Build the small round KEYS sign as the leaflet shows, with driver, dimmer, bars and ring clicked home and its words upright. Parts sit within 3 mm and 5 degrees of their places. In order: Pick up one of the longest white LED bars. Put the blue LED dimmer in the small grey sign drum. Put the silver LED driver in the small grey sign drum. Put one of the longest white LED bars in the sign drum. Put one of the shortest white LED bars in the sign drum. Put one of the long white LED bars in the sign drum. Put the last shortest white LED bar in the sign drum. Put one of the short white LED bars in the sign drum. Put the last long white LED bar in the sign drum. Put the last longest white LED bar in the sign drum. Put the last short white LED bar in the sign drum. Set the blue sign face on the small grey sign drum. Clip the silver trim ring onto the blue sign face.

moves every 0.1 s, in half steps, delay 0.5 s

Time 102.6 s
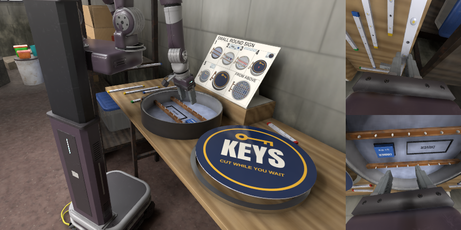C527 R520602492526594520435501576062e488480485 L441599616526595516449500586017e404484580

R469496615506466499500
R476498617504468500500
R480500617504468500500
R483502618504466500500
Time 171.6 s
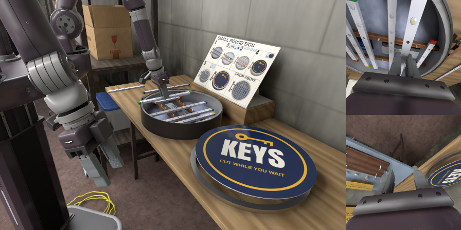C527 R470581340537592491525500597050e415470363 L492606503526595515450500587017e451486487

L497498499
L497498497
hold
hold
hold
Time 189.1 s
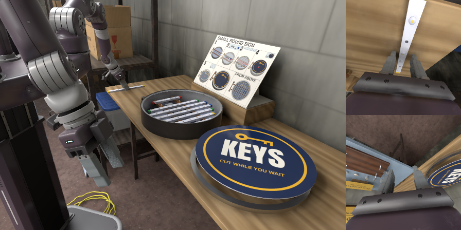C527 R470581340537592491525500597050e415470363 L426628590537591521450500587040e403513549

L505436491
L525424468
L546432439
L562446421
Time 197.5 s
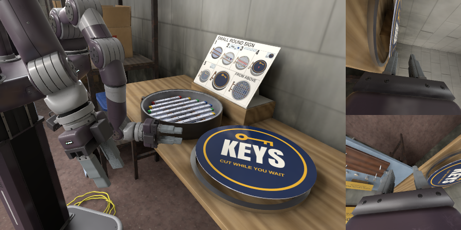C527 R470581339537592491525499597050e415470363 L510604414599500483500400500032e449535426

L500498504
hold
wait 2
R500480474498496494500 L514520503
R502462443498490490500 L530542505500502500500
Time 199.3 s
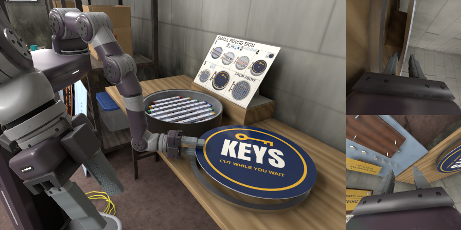C527 R480563302546588491521500598050e412472348 L532614412598500483500400500032e456549434

hold
hold
hold
L499494503
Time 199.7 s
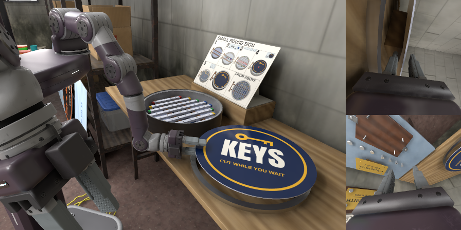C527 R479561294543590489525500597050e414473344 L532614412598500482500400500032e456549435

L499480503498500496500
L499462503497500493500
L496436502498500490500
L493418503497504488500
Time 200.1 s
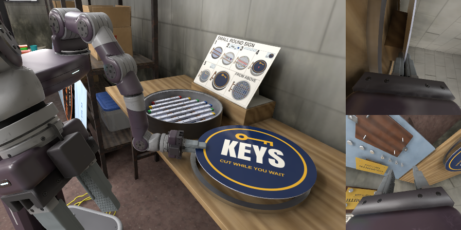C527 R480561294543590489525500597050e414473344 L532615412598500483500400499007e456549435

L484404503497516488500
L470404506499528492500
L463402509499534494500
R497496503 L459402511497534493500
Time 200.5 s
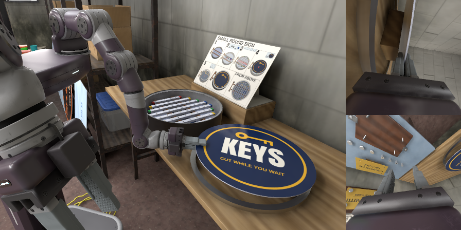C527 R480561295543590489525500597050e414472344 L532610412598499482499400500008e457546434

L455412512497534493500
L455426511498534494500
L455444511498534494500
L455456511498534494500
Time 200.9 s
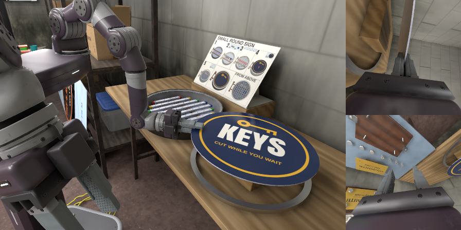C527 R480561294543590489525500597050e414472344 L526592412594499466499400500008e460528437

L455464511498536494500
L453468511498536496500
L452468514497534497500
L450466515497534497500
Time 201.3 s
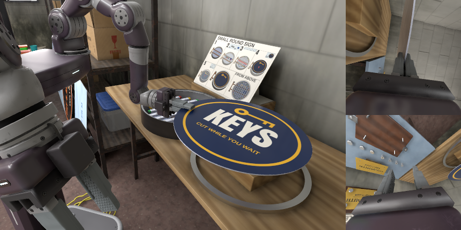C527 R480561294543590489525500597050e414472344 L516577414581500441500400500008e463510449

L450466515496534495500
L451468512496534495500
L457472512497530497500
L467478510497522497500
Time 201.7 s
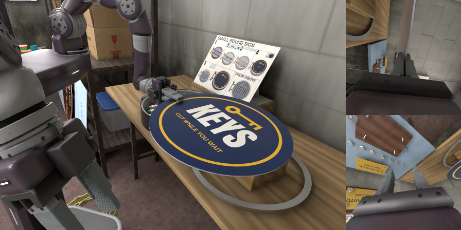C527 R480561295543590489525500597050e414473344 L506570416560501420501400499008e464502462

L482486508495510498500
hold
L498494501
L498494501494500496500
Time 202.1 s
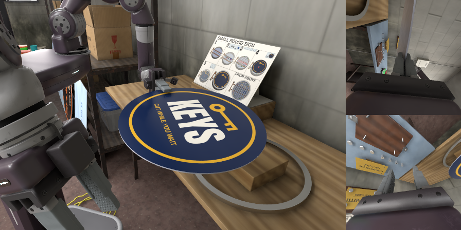C527 R480561295543590489525500597050e414473344 L496565418536502407501400498008e464496472

hold
L498496501492500497500
hold
hold
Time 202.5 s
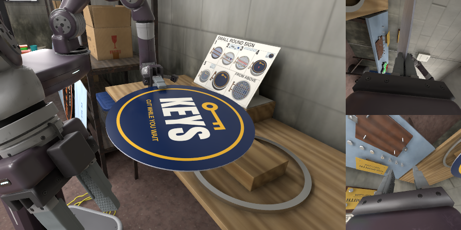C527 R480561295543590489525500597050e414473344 L493563419530502405501400498008e463494475

hold
hold
L496492502
L496492500
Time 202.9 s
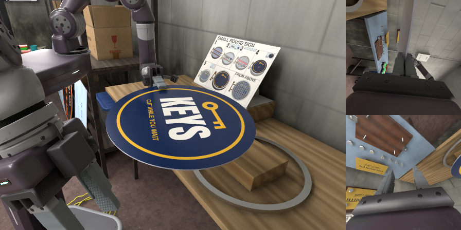C527 R480561295543590488525500597050e414472344 L493563419530501405500400499008e464495475

hold
hold
hold
L499494503492500497500 B500501503
B500503511
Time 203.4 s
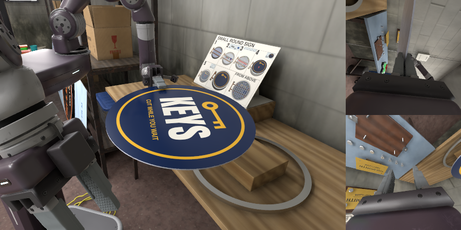C527 R480561295543590488525500597050e414472344 L493563419530501405500400499008e464495475

L497496503495500498500 B501506522
L498496505 B501509534
B501513545
R498496505 B501516556
R497496503500500500500 B502518564
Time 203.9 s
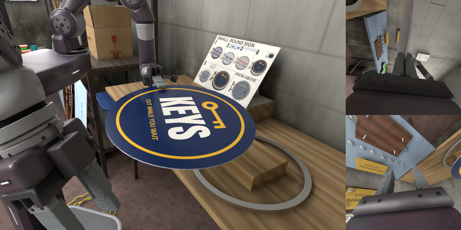C527 R480561295543590489525500597050e414472344 L492562419530500405500400500008e464495475

R497496503 B502519571
L496494502495500498500 B501521575
B501522579
B501522580
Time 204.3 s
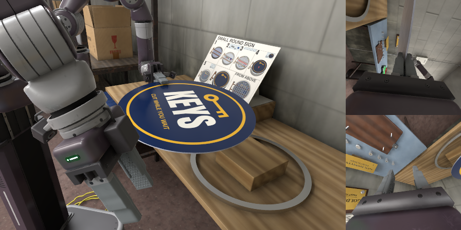C527 R493561308544590493516500599050e423472352 L494562433538500408500400500008e460495487

B501522580
B501522577
B502520573
B502518566
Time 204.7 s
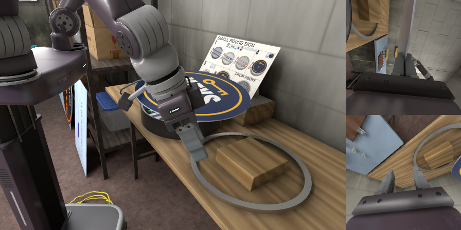C527 R518561343544590502495500600050e441473371 L494562466557500418500400500008e450495511

B501516558
B501514549
B501511539
B501508528
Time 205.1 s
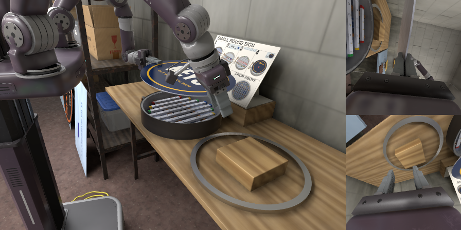C527 R537561388542590512472500596050e455472397 L485562502574500433500400500008e431495535

B500504516
hold
hold
hold
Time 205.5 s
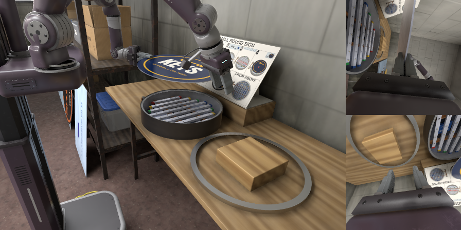C527 R544561427539590520455500589050e463472421 L472562529586500448500400500008e412495552

L499496498
hold
hold
hold
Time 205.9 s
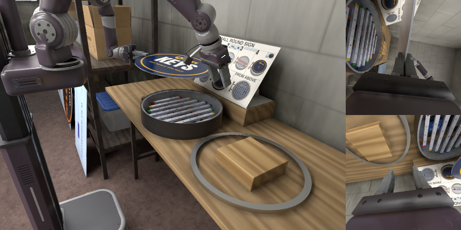C527 R545561435539590521451501587050e464473425 L468562534588500452500400500008e408495554

hold
L509526505497512493500
L520558511496522491500
L529586518494528492500
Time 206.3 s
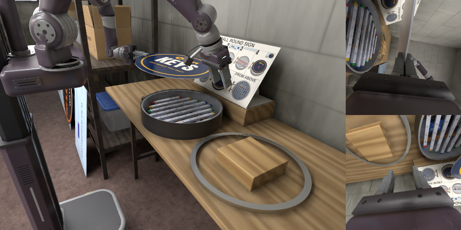C527 R545561434538590521451500587050e464473425 L469562533588500452500400500008e409495554

L533596521495528493500
L529602516495526493500
L523602512497520493500
L514588507495512493500
